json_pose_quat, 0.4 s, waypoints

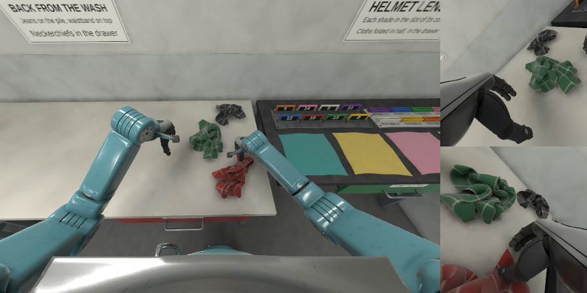R 539 -91 838, -3 0 -100, 99 11 -3, 44, tips 15 18 124, 21 76 126, 4 77 125. L 479 186 993, 0 0 -100, -100 -4 0, 69, tips 15 -5 124, 21 -89 125, 4 -90 125. Base. Head 0 52. Camera 119 0 1434, 62 0 -79, 0 -100 0
{"right": {"position": [0.539, -0.091, 0.838], "rotation": [0.011, -0.665, -0.746, 0.012], "gripper": 0.044, "thumb": [0.015, 0.018, 0.124], "index": [0.021, 0.076, 0.126], "middle": [0.004, 0.077, 0.125]}, "left": {"position": [0.479, 0.186, 0.993], "rotation": [0.001, -0.721, 0.693, -0.002], "gripper": 0.069, "thumb": [0.015, -0.005, 0.124], "index": [0.021, -0.089, 0.125], "middle": [0.004, -0.090, 0.125]}, "base": [0.000, 0.000, 0.000], "head": [0.000, 0.908]}

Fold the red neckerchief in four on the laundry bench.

{"right": {"position": [0.539, -0.091, 0.833], "rotation": [0.011, -0.666, -0.745, 0.012], "thumb": [0.015, 0.017, 0.124], "index": [0.021, 0.077, 0.126]}, "left": {"position": [0.479, 0.186, 0.992], "thumb": [0.015, -0.004, 0.124]}, "base": [0.000, 0.001, 0.000]}
